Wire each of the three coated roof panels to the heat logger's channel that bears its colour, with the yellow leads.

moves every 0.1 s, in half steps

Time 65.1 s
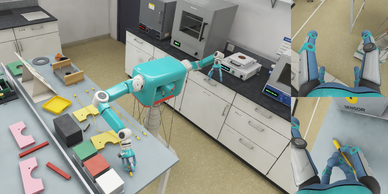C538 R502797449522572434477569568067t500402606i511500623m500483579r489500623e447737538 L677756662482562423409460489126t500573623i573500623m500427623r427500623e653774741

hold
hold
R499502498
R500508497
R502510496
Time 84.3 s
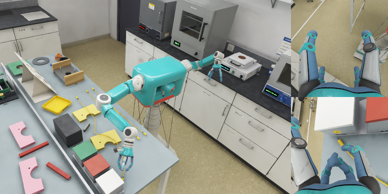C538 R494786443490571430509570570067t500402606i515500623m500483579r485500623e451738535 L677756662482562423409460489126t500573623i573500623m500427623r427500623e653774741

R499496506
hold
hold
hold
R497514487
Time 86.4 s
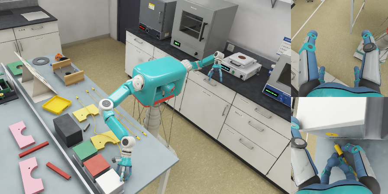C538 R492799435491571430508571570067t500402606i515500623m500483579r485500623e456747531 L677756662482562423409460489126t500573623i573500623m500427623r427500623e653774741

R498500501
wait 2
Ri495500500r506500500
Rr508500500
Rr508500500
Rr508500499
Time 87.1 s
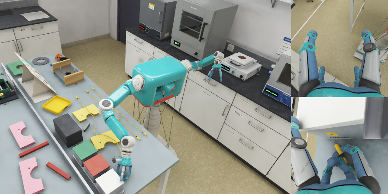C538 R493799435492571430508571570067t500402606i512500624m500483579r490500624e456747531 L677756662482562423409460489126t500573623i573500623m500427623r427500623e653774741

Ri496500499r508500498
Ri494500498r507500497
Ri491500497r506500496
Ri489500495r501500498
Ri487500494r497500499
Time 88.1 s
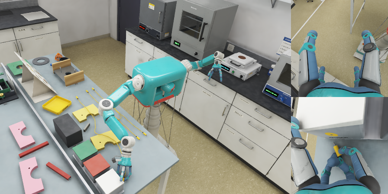C538 R492799435491571430508571570067t500402606i505500620m500483579r485500623e456747531 L677756662482562423409460489126t500573623i573500623m500427623r427500623e653774741

R500498500
R500494500
R500490500
R502482503i505500504
R506474508i506500505r506500498
R511468511i507500505r506500499
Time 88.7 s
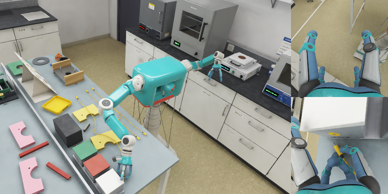C538 R493797435491571430508571570067t500402606i509500622m500483579r487500623e455746531 L677756662482562423409460489126t500573623i573500623m500427623r427500623e653774741

R518466516
R523466520i500500499
R519472518i497500498
R510486510
hold
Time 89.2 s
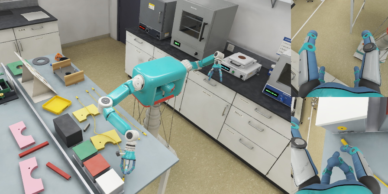C538 R498789439491571430508571570067t500402606i511500624m500483579r491500622e455743532 L677756662482562423409460489126t500573623i573500623m500427623r427500623e653774741

hold
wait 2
Ri504500500r493500501
hold
Rr494500501
hold
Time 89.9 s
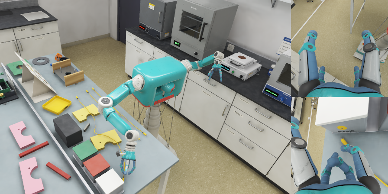C538 R498790439492571430508571570067t500402606i513500623m500483579r487500623e455743531 L677756662482562423409460489126t500573623i573500623m500427623r427500623e653774741

hold
hold
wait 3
R486512495500496500500
R478526492499494498500
R477528493499494498500
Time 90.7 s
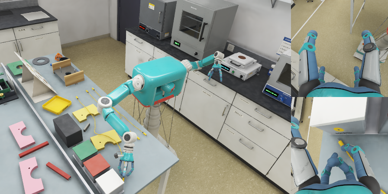C538 R495794438494571429506571570067t500402606i514500624m500483579r485500623e454744532 L677756662482562423409460489126t500573623i573500623m500427623r427500623e653774741

R483522495
R493512498
hold
hold
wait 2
R498502494
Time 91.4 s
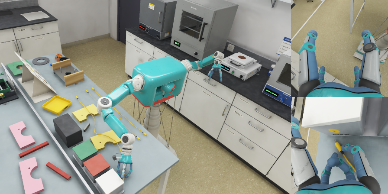C538 R494796438495570429506571570067t500402606i514500624m500483579r485500623e453745533 L677756662482562423409460489126t500573623i573500623m500427623r427500623e653774741

R499506488
R499510488
R499508493
R499506496
R499504498
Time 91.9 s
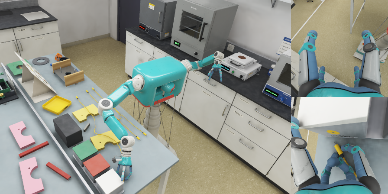C538 R493799435495571429506571570067t500402606i514500624m500483579r485500623e455747531 L677756662482562423409460489126t500573623i573500623m500427623r427500623e653774741

hold
Ri501500499
Ri502500499
hold
Ri501500500
hold
Rr500500501
hold
R500500500
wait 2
Rr499500500
hold
Ri499500500r498500499
hold
Ri493500500r501500500
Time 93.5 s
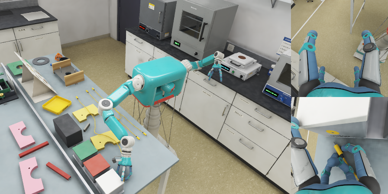C538 R493799435495570429506571570067t500402605i515500623m500483579r485500622e455747531 L677756662482562423409460489126t500573623i573500623m500427623r427500623e653774741

Ri492500500r508500500
Ri492500500
Ri492500499r508500500
Ri492500499r508500499
Ri490500498r508500499
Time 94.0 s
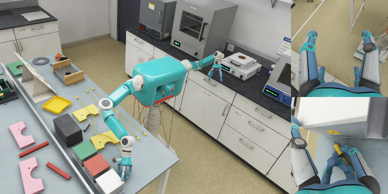C538 R493799435495570429506571570067t500402605i510500625m500483579r489500625e455747531 L677756662482562423409460489126t500573623i573500623m500427623r427500623e653774741

Ri489500496r510500498
Ri489500494r512500495
Ri493500496r514500493
hold
hold
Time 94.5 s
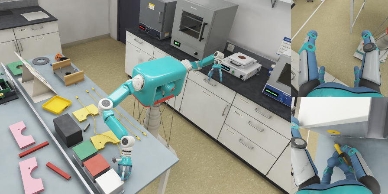C538 R494798435495570429506571570067t500402605i511500626m500483579r491500625e455747531 L677756662482562423409460489126t500573623i573500623m500427623r427500623e653774741

hold
R497506500
hold
Ri497500497r500500498
Ri499500498r497500499
R497502500i500500498r495500499
R498496501i498500497r499500498
R502488503i495500496r502500497
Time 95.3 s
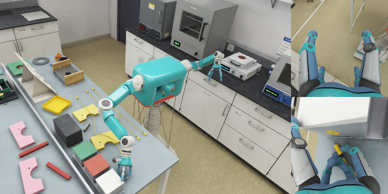C538 R493799435495570429506571570067t500402605i511500624m500483579r488500624e455747531 L677756662482562423409460489126t500573623i573500623m500427623r427500623e653774741

R504480505i493500496r507500497
R509470508i492500497r511500497
R515466513i492500499r508500500e497480502
R519464518r508500499e497476502
R520468520i492500499r509500499
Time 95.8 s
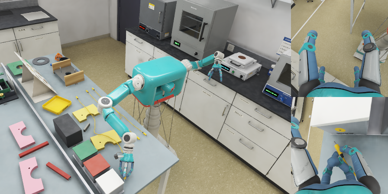C538 R496793438495570429506571570067t500402605i509500624m500483579r489500625e454743532 L677755662482562423409460489126t500573623i573500623m500427623r427500623e653774741

R513482513i490500497r512500496
R507492505i490500495r514500493
hold
hold
Ri501500498r497500499
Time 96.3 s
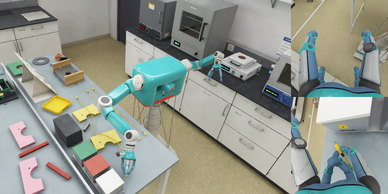C538 R498790440495571429506571570067t500402605i510500625m500483579r491500625e454742532 L677756662482562423409460489126t500573623i573500623m500427623r427500623e652774741

Ri503500499r494500500
R499498498500502500500i504500499r492500500
R499496498501514502500i499500498r498500498
R498494497503526500500i497500499r503500499
R499494496502534499500i496500499r506500499
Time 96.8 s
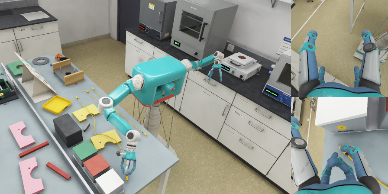C538 R498790439490571430510570570067t500402605i512500623m500483579r486500624e456743530 L677756662482562423409460489126t500573623i573500623m500427623r427500623e652774741

R499494496502536499500
R499496496503534500500
R499494496503534500500
R499494496500534500500
R498496497500536500500
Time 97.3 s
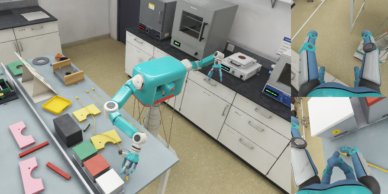C538 R497789438468573440535569564067t500402605i509500623m500483579r491500624e466747525 L677756662482562423409460489126t500573623i573500623m500427623r427500623e652774741

R498496497503536500500
R499494496502534499500
R498494494502534499500
R496494495502532499500
R499496498502520499500
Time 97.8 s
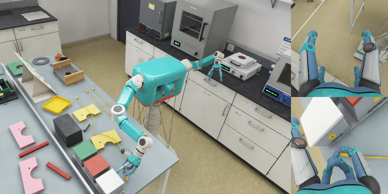C538 R497788437451574454554567551067t500402605i509500623m500483579r491500623e479749520 L677756662482562423409460489126t500573623i573500623m500427623r427500623e652774741

hold
hold
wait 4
Ri503500500r497500500
hold
hold
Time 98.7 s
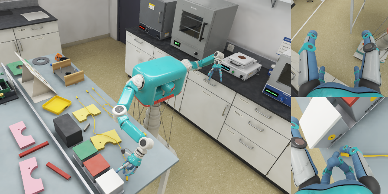C538 R497788437450575456556567550067t500402605i510500623m500483579r490500623e480749520 L677756662482562423409460489126t500573623i573500623m500427623r427500623e652774741

hold
hold
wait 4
R501498507498486501500
R501500514498472501500
R499500518498468501500
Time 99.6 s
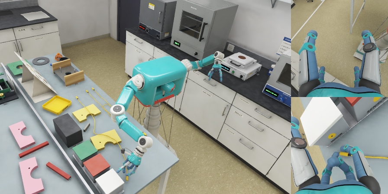C538 R497788438454574451550567554067t500402605i512500623m500483579r488500623e475749522 L677756662482562423409460489126t500573623i573500623m500427623r427500623e652774741

R501500517498468501500
R503502513498466501500
R500502513498466501500
R500500513497468500500
R500500513497468500500
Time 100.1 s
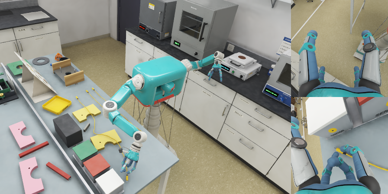C538 R498789442470572437531569565067t500402605i512500623m500483579r488500623e462746527 L677756662482562423409460489126t500573623i573500623m500427623r427500623e652774741

R500502513498468501500
R500502513498468501500
R500500513497466500500
R501500514497466500500
R502502516497468500500
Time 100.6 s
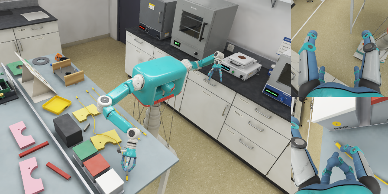C538 R498790444488570430511571569067t500402605i512500623m500483579r488500623e452741533 L677756662482562423409460489126t500573623i573500623m500427623r427500623e652774741

R502502516497470500500
R500500510500480500500
hold
hold
hold
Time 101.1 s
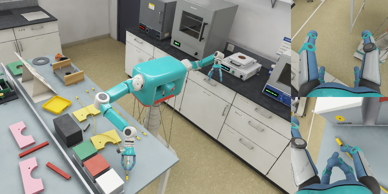C538 R499791447501570428499572570067t500402605i512500623m500483579r488500623e449738536 L677756662482562423409460489126t500573623i573500623m500427623r427500623e652774741

hold
R497512490499498498500
R497526480499496498500
R498532481500496500500
R499524488500496500500
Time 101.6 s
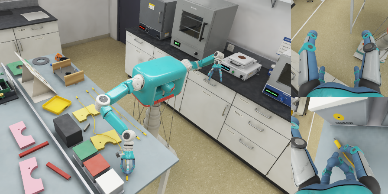C538 R499796443503570428497572569067t500402605i512500623m500483579r488500623e450742535 L677756662482562423409460489126t500573623i573500623m500427623r427500623e652774741

R499512496
hold
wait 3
R499500498
R499504496
R499508496
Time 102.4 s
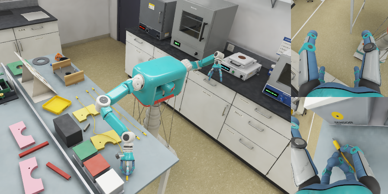C538 R498798443503569428497572569067t500402605i512500623m500483579r488500623e451743535 L677756662482562423409460489126t500573623i573500623m500427623r427500623e652774741

R499508496
R499504496
R500500497
hold
Rr499500500
hold
Rr498500500
hold
Rr498500501
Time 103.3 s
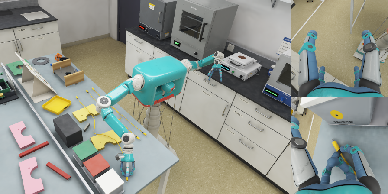C538 R499799442503569428497572569067t500402605i511500623m500483579r488500623e451745534 L677756662482562423409460489126t500573623i573500623m500427623r427500623e652774741

Ri496500501r503500502
Ri492500500r508500500
R499500498r508500499
Ri495500499r509500498
Ri497500498r508500497
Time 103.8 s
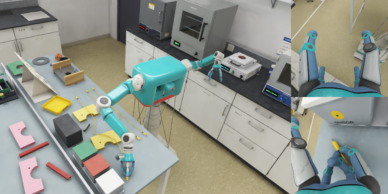C538 R499799442503569428497572569067t500402605i508500625m500483579r492500625e451745534 L677756662482562423409460489126t500573623i573500623m500427623r427500623e652774741

Ri498500497r508500496
Ri501500498r506500496
Ri502500498r501500497
Ri499500497r497500499
R498500501i497500498r494500500
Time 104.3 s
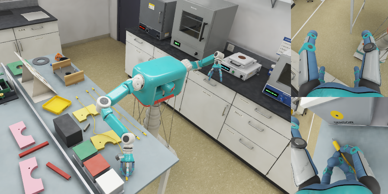C538 R498799441503569428497572569067t500402605i511500622m500483579r493500622e451745534 L677756662482562423409460489126t500573623i573500623m500427623r427500623e652774741

Ri494500499r494500500
Ri493500500r494500501
Ri492500499r496500502
Ri493500499r502500502
Ri496500500r508500500
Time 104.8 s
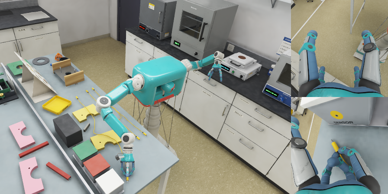C538 R498799442503569428497572569067t500402605i505500623m500483579r488500624e451745534 L677756662482562423409460489126t500573623i573500623m500427623r427500623e652774741

Ri500500501
Ri503500500r509500499
Ri507500500r510500497
R497498500i508500501r510500496
R497494500i508500500r507500495
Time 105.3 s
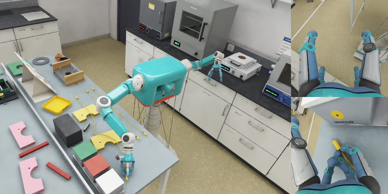C538 R499799442503569428497572569067t500402605i513500625m500483579r496500623e451744534 L677756662482562423409460489126t500573623i573500623m500427623r427500623e652774741

R499488498i503500499r498500499
R500478500i497500497r492500501
R501470502i493500498r492500502
R501466502r496500501
R504464502i496500500
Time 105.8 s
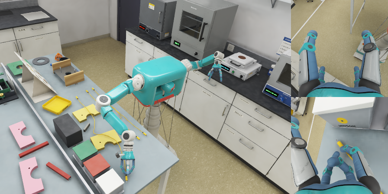C538 R499794442503569428497572569067t500402605i511500623m500483579r491500623e451742535 L677756662482562423409460489126t500573623i573500623m500427623r427500623e652774741

R504468502
hold
R498494501
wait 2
Ri506500500r494500500
hold
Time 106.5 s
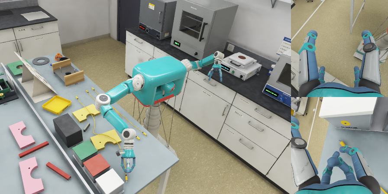C538 R499790442503569428497572569067t500402605i509500623m500483579r491500623e450740535 L677756662482562423409460489126t500573623i573500623m500427623r427500623e652774741

hold
hold
hold
hold
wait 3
R499514498e503500495
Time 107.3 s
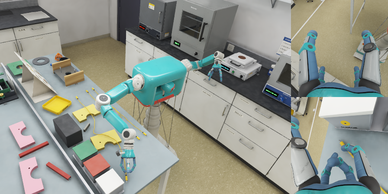C538 R499790442503569428497572569067t500402605i515500623m500483579r485500623e450740535 L677756662482562423409460489126t500573623i573500623m500427623r427500623e652774741

R496530495
R495530494
R498524497
R499512498
R500502500
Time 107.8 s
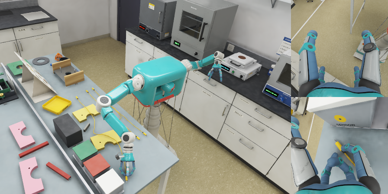C538 R499797441503569428497572569067t500402605i515500623m500483579r485500623e452743534 L677756662482562423409460489126t500573623i573500623m500427623r427500623e653774741

hold
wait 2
R494498499500488500500
R489498499500480500500
R489496499500484500500
hold
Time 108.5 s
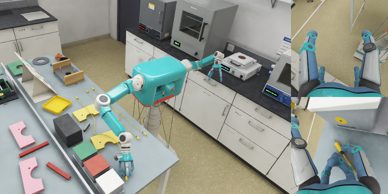C538 R497796441510569429490572569067t500402605i515500623m500483579r485500623e450741535 L677756662482562423409460489126t500573623i573500623m500427623r427500623e653774741

R500498500
hold
hold
hold
R502502496
R501508492
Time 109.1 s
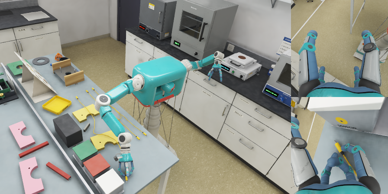C538 R497797440510569429490572569067t500402605i515500623m500483579r485500623e450741535 L677756662482562423409460489126t500573623i573500623m500427623r427500623e653774741

R501510492
R501506494
R499502496
R500502497
hold
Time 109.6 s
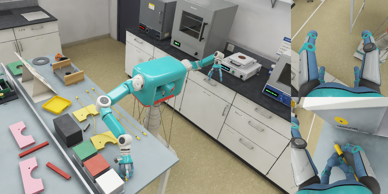C538 R498799438510569429490572569067t500402605i515500623m500483579r486500623e451743534 L677756662482562423409460489126t500573623i573500623m500427623r427500623e653774741

hold
Rr498500501
Ri501500501r498500502
Rr497500502
Rr496500502
Ri495500501r503500502
Ri492500500r508500500
Ri492500500
Ri493500499r510500498
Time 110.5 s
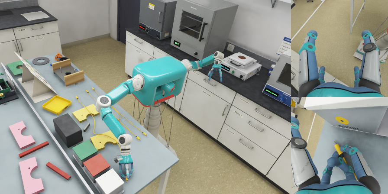C538 R498799439511569429490572568067t500402605i511500625m500483579r489500625e451743534 L677756662482562423409460489126t500573623i573500623m500427623r427500623e653774741

R497502500i494500497r510500496
Ri495500496r510500494
Ri499500498r505500496
Ri500500498r501500498
Ri498500497r499500498
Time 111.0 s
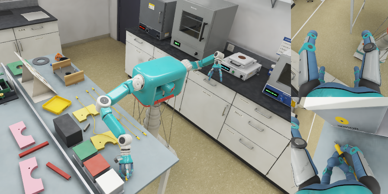C538 R498799438511569429490572568067t500402605i512500624m500483579r490500624e451743534 L677756662482562423409460489126t500573623i573500623m500427623r427500623e653774741

Ri497500497r499500498
Ri495500496r499500498
Ri494500497r500500499
Ri493500499r502500500
Ri493500500r504500501
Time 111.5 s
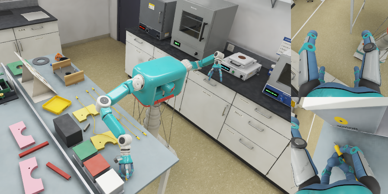C538 R497799439510569429490572569067t500402605i510500622m500483579r488500622e451743534 L677756662482562423409460489126t500573623i573500623m500427623r427500623e653774741

Ri492500499r508500500
Ri493500500
Ri494500499r509500499
R499500498i494500497r510500497
R499500498i499500498r510500495
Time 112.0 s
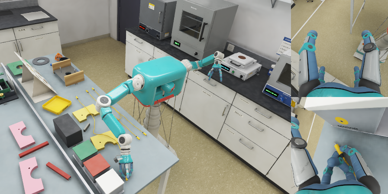C538 R498798439511569429490572569067t500402605i510500625m500483579r490500626e451743534 L677756662482562423409460489126t500573623i573500623m500427623r427500623e653774741

R499494498i504500499r506500496
R500488500500502500500i506500500r500500498
R504476502
R507468505i491500495r496500499
R506464508i493500497r497500500
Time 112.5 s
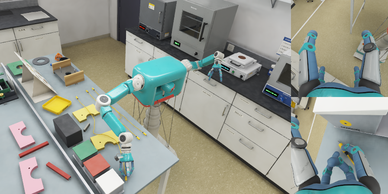C538 R498794439510569429491572569067t500402605i512500623m500483579r490500623e451741534 L677756662482562423409460489126t500573623i573500623m500427623r427500623e653774741

R509464508i495500498r499500500
R508472507
R504484505
hold
R500498500i500500501
hold
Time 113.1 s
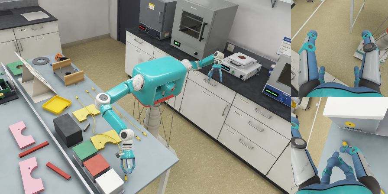C538 R500790440510569429491572569067t500402605i510500623m500483579r490500623e450739535 L677756662482562423409460489126t500573623i573500623m500427623r427500623e653774741

hold
hold
Ri505500500r495500500
hold
Rr496500500
hold
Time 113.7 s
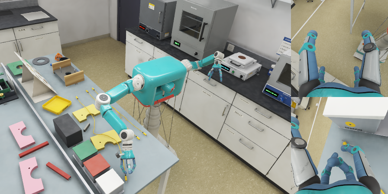C538 R500790440510569429491572569067t500402605i514500623m500483579r485500623e450739535 L677756662482562423409460489126t500573623i573500623m500427623r427500623e653774741

hold
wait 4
R491514502496500501500
R484530502492500499500
R486532501493500498500
R490524500496500498500
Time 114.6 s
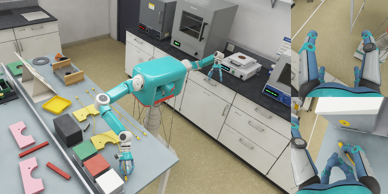C538 R498794441510567426491574566067t500402605i515500623m500483579r485500623e449741536 L677756662482562423409460489126t500573623i573500623m500427623r427500623e653774741

R496512501497500500500
hold
hold
hold
hold
R498502494500496500500
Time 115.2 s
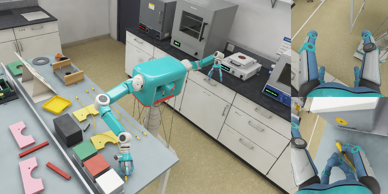C538 R497797440511565425491576565067t500402605i515500623m500483579r485500623e449742536 L677756662482562423409460489126t500573623i573500623m500427623r427500623e653774741

R496506488500494500500
R497510490
R501510494
R500506497
R499502498
